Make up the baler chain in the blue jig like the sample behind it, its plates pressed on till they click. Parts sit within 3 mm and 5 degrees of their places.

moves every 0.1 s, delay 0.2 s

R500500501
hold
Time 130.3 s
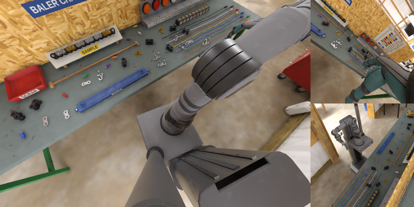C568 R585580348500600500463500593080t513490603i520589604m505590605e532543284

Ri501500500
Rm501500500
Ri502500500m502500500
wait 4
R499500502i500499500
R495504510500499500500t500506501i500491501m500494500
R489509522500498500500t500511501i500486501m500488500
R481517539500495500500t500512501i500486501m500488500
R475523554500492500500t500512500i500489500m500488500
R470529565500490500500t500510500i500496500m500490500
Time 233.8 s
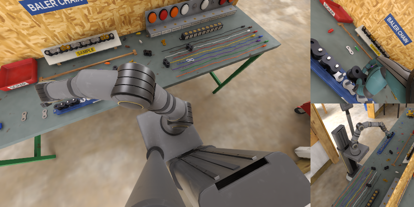C569 R403620317500600500461500592009t515524590i515554592m506537553e491549285

R499502500
hold
hold
hold
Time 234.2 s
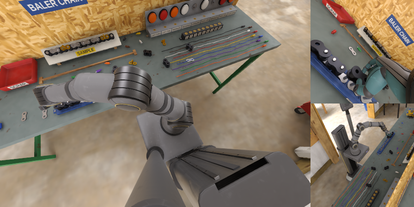C569 R401622316500600500461499592009t515524590i515554592m506537553e489551284

hold
hold
hold
R502499501
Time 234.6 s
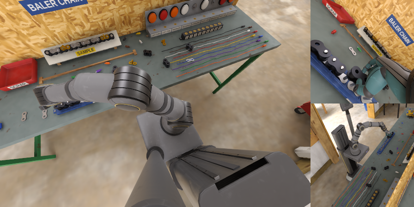C569 R401622316500600500461499592009t515524590i515554592m506537553e489551285

hold
hold
hold
hold
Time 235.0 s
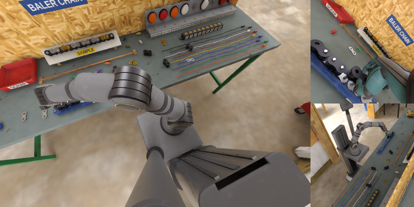C569 R401622316500600500461499592009t515524590i515554592m506537553e489551285

R500502502499501503500
R500504502499501505500
R500506502499501505500
R500506501
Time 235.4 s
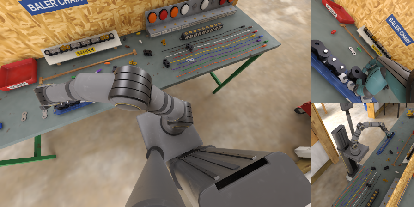C569 R401622316498600500461499592009t515524590i515554592m506537553e489550285

R501507501
R501508501500500501500
R501509501
R501511501
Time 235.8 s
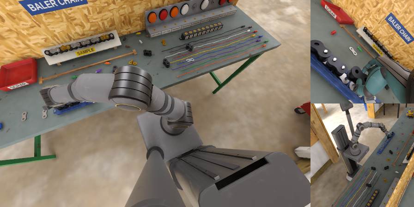C569 R401625316495600499462499592009t515524590i515554592m506537553e489550284

R500513501
R501516501
R501514501
R501511500
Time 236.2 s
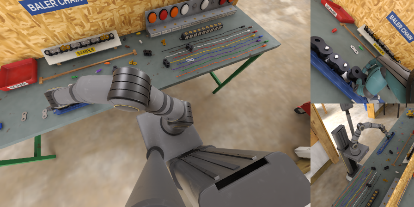C569 R401629316494600500462498592009t515524590i515554592m506537553e488551284

R501507500
hold
hold
hold
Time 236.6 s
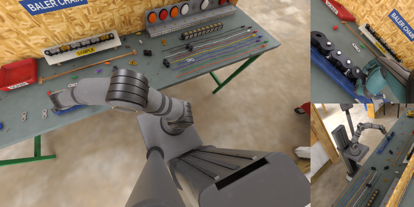C569 R401632316494600500462498592009t515524590i515554592m506537553e487552284

hold
Rt500503498i500496498
Rt501500500i500499500
R500498501t500499500i500501500
R500496501t499498500i500501500
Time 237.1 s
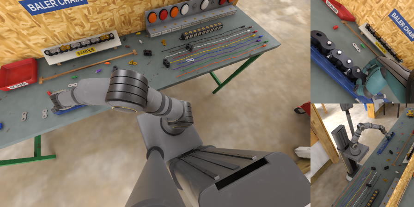C569 R401633316494600500462498592009t515524590i515554592m506537553e487552284

R501488501t499497500i500502500
R503479504500498500500t499497500i500502499
R511475516500493500500t499495500i499506499m500499503
R520477531501486499500m500499506
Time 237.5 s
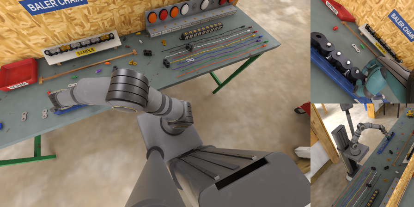C569 R401631316494600500462498592013t514521591i514556592m506537553e487552284

R531485548501477499500t500498500m500499506
R538492559501469498500m500500505
R540496562501465498500m500500504
R539498561501463499500
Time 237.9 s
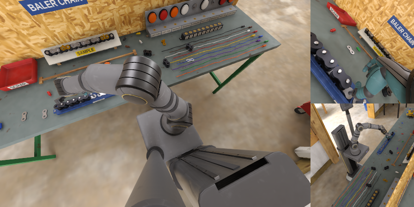C569 R407624326495600499447498585019t514517591i514562591m506536559e494547288

R537498559502464499500
R537499559502464499500
R538499560502465499500
R539500561501465500500
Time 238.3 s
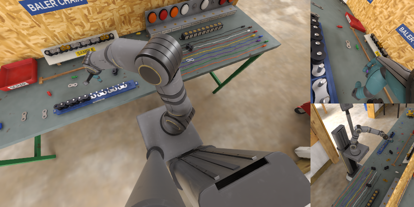C569 R420624347499600499415500553019t514517591i514562591m506536562e507544302

R537503558501468501500
R532509551501473501500
R524514538501480501500
R515516523501487500500
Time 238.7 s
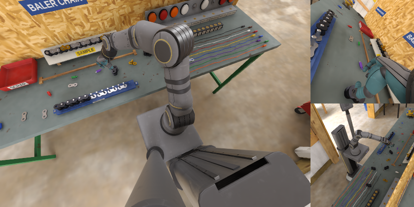C569 R431625363500600499403500524019t514517591i514562591m506536562e514547315

R508514511
hold
hold
R501501501
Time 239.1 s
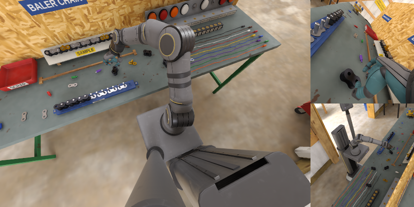C569 R435630371499600500400499509019t514517591i514562591m506536562e518553325

hold
hold
R499504497499500500500
R498509494
R498515494
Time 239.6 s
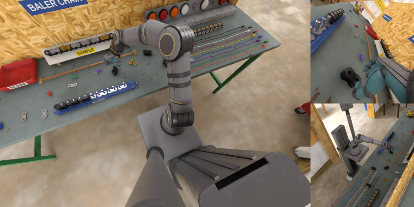C569 R435631371500600500400500509019t514517591i514562591m506536562e518554326

R499518496
R500516498
R500512499
hold
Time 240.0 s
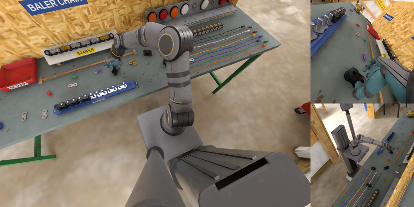C569 R435635369500600499400500509019t514517591i514562591m506536562e517555327

R501503500
hold
hold
hold
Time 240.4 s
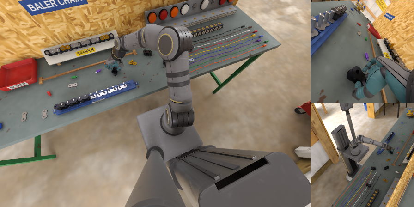C569 R435638369500600499400500509019t514517591i514562591m506536562e517556328

Rt500503500i500497500
Rt501505500i501495500
hold
Rt500503500i500495500
Ri500495500
Rt499497500i500495500
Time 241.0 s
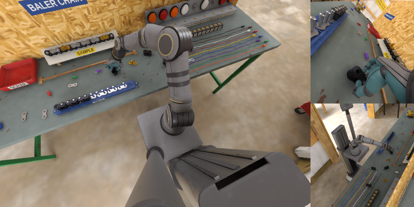C569 R435638369500600499400500509013t514521591i514558591m506536562e517556328

Rt500498500i500499500
Rt500502499i500498499m500501499
Rt501506497i501495497m500500497
Rt500508497i501494496
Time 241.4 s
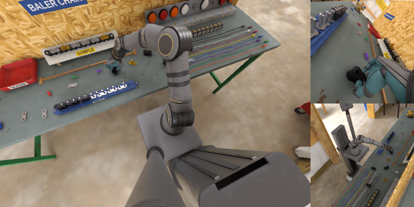C569 R435638369500600499400500509012t514520591i515554592m506536562e517556328

R500498500t500506498i501494497m500500497
R500489500t500507498i501492497m500500497
R500477499500502499500
R497463491500510499500m500500497
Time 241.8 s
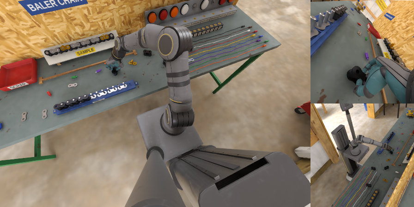C569 R435638369500600499400500509009t514523590i515553591m506536559e517556328

R493455481500519499500
R487459467500529500500
R482469456500534500500m500500498
R479482450500537500500
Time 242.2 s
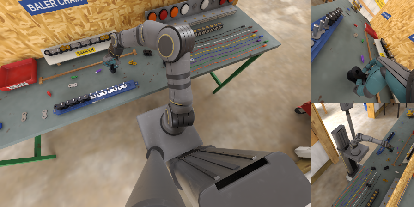C569 R434629367501600499402501517009t514523591i515553591m506536556e517550321

R478489447500538500500
R478494447500539501500m500501499
R477496446500539501500
R476497445501538502500
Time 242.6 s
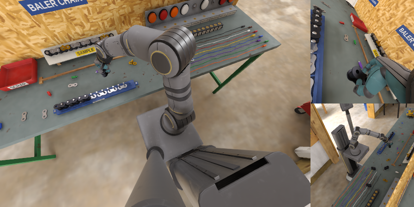C569 R428621352502600499415502553009t514523591i515553591m506536554e511542302

R476497445502536501500
R478497449502531501500
R481499456501525501500
R487502470500516501500
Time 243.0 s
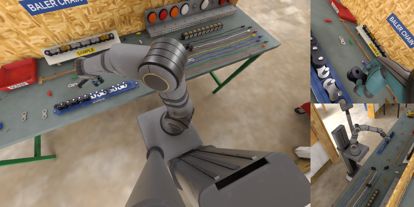C569 R420621332501600499448501585009t514523591i515553591m506537553e504542291

R493506483500509501500
R498506493
hold
hold
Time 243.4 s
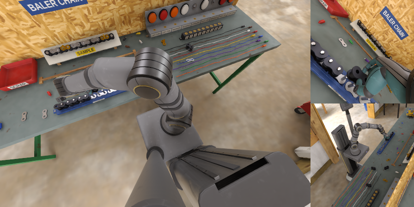C569 R416621323500600500464500593009t514523591i515553591m506537553e500544289

hold
hold
R501502501500501501500
R501504501500503502500
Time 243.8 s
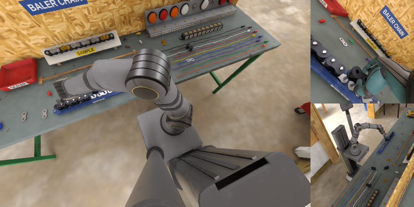C569 R415622322500600500465500594009t514523591i515553591m506537553e499544289

R501506501
R501506501
R501507501
R501508501
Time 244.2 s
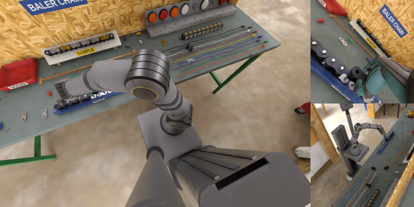C569 R415623322498600500467499594009t514523591i515553591m506537553e499545289

R501510501
R501511501
R501513501
R500515501
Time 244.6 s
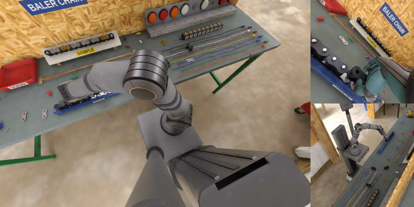C569 R415626322498600500467499594009t514523591i515553591m506537553e498545289

R500514501
R501512501
hold
hold
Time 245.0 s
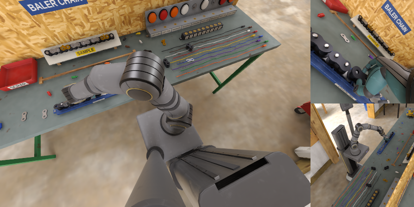C569 R415631322498600500467499594009t514523591i515553591m506537553e496546290

hold
hold
Rt501505498i501494498m500500499
Rt500502499i500498499m500500499
Rt500499500i500501500m500500501
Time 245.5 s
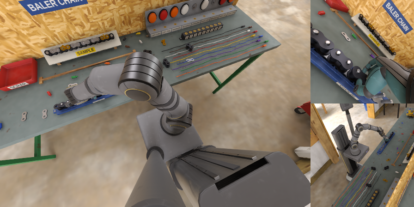C569 R415633322498600500467499594009t514523591i515553591m506537553e495547290

R500497501m500500501
R501488501t499498500i500501500
R503478502t500497500i500502500
R517475509500504500500t499494500i499506499m500500501
